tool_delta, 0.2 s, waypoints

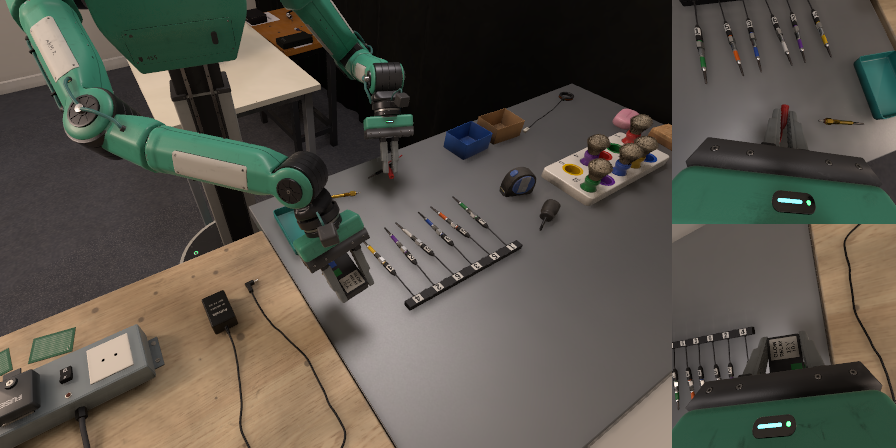R 18 548 382, 39 85 -35, -85 19 -50, 43. L 117 576 744, 5 78 -62, -100 0 -8, 10. Camera 630, -2 72 70, 100 2 0

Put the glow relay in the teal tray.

R502495481500489517490 L532507468502502491490
